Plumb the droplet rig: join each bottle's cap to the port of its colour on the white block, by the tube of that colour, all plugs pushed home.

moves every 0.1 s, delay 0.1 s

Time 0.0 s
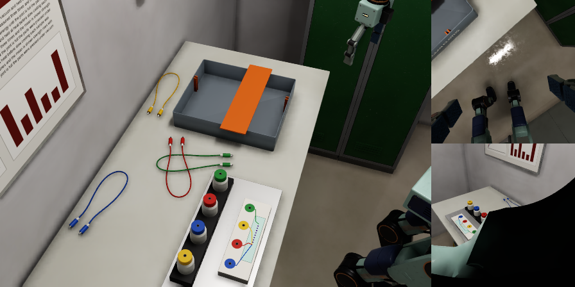C548 R613711531500600500571500571138e651608459

hold
B501502502
B505506508
B509512516
B514518524
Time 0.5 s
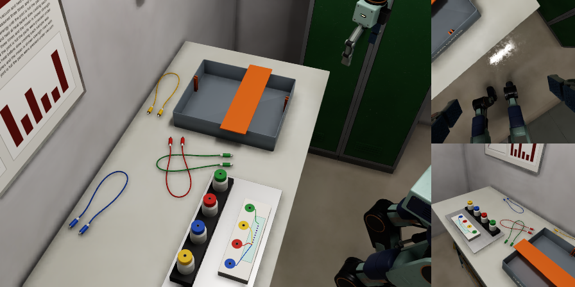C548 R610711530500600500569500572138e649608459

B518523531
B521527537
B523531542
B525534545
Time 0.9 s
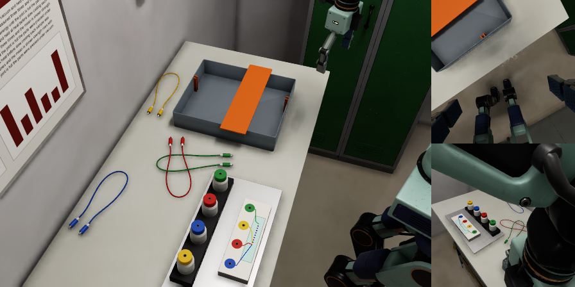C548 R586711521500600500562500579138e635608455

B526536547
B526537548
B526536547
B525534545
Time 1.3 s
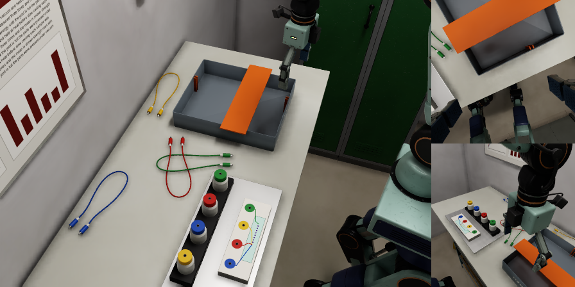C548 R554711504500600500550500587138e612608446

B523531543
B520527538
B517523531
B514518524
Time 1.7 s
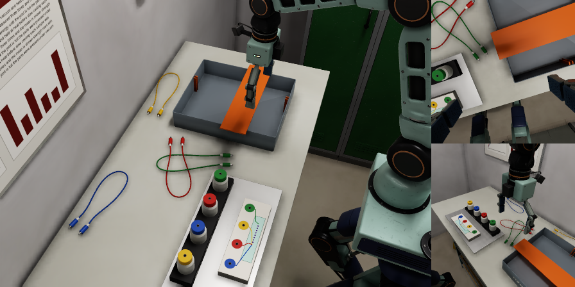C548 R529711486500600500539500592138e593608435

B510512516
B505506509
hold
hold
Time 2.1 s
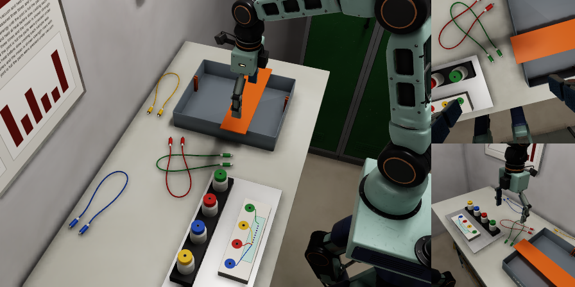C548 R521711479500600500535500594138e585608430

hold
hold
hold
R491499495499502501460
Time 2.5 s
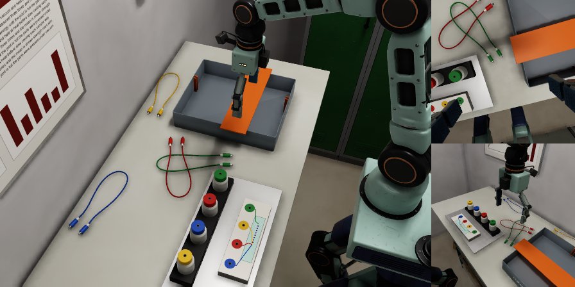C548 R522711479500600500535500594138e586608430

R481499489498506501460
R472501484496513503460
R468503481494519504460
R466504480491524505460
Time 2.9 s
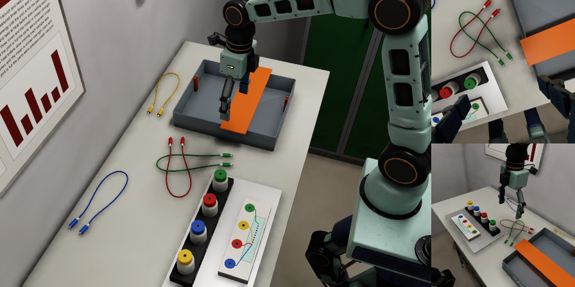C548 R512711474496600496548505588106e583609431

R464506479490526505460
R463507479489527505460
R461508478489526504460
R459510476488525503472
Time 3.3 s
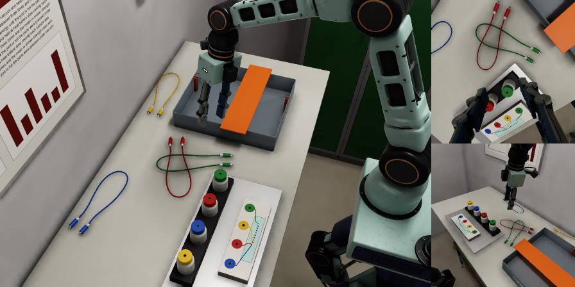C548 R496713465486598484577521561048e576612433

R458512476488524502500
R457514476488522502500
R457515475488521501500
R457517475488521500500
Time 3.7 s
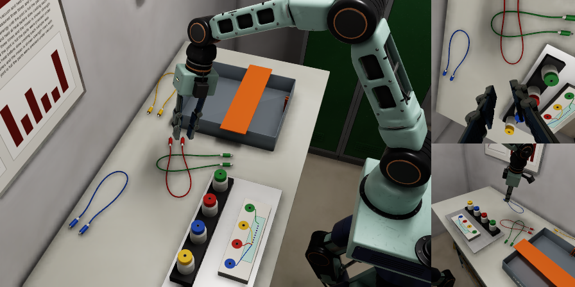C548 R478719455477594473592530526028e566617436

R457519475487521500500
R457520475487520500500
R456521475487519499500
R456522475487519499500
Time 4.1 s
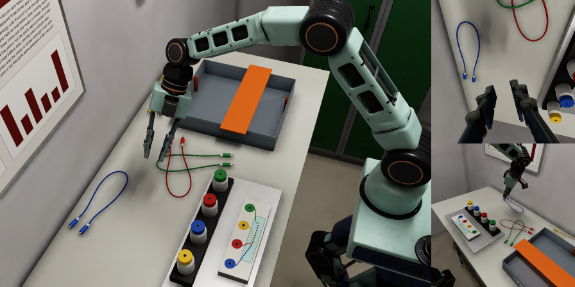C548 R458727444469588464595530491028e554626438

R457524475486519499500
R459526477486518498500
R459527477486517497500
R459528477485517497500
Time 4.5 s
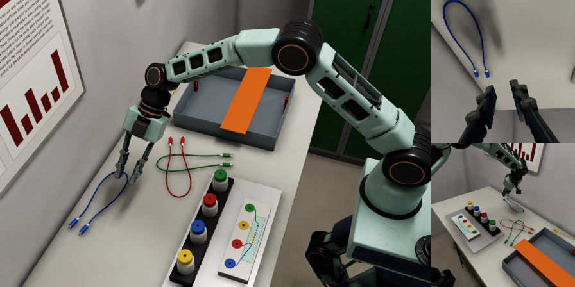C548 R440738434461581456589521460028e542639439

R460530477485517497500
R461533478487515497500
R461535478489513498500
R467534482492509499500
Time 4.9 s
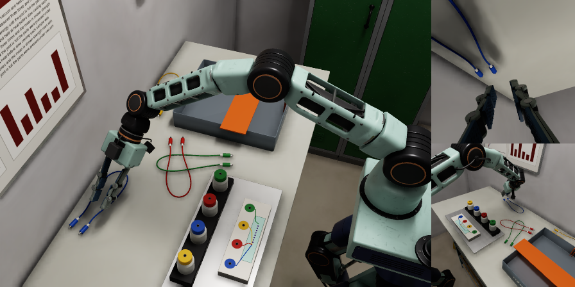C548 R422752424455574449578505438028e530658439

R475530487495505500500
R485524493
R492518497
R497509500
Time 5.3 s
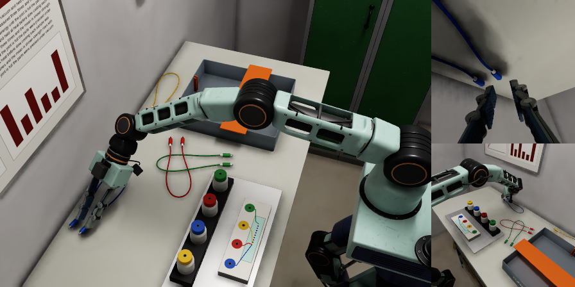C548 R413764418453571448574499433028e523676436

R499503500
R500500500500500500500
hold
hold
R500500501
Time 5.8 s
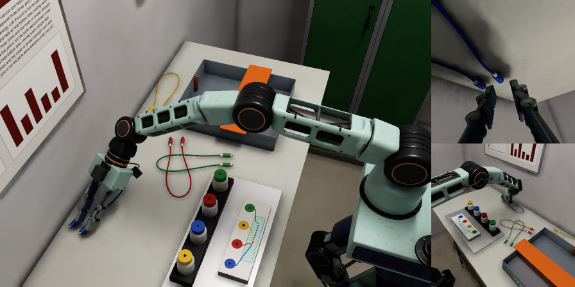C548 R412765418452571448574500433028e523679436

R499502501
R498504502500499500500
R497505501
R498506501500499500500
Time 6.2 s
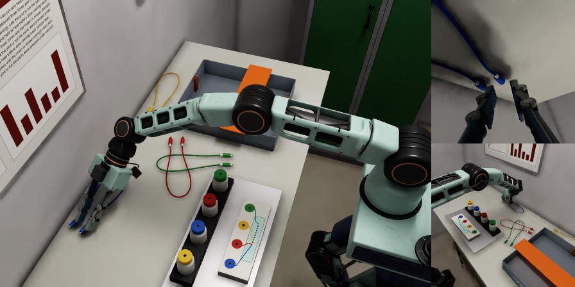C548 R411766419453571447575500433028e522681436

R499506500
R499506501
R499505500
R500505500
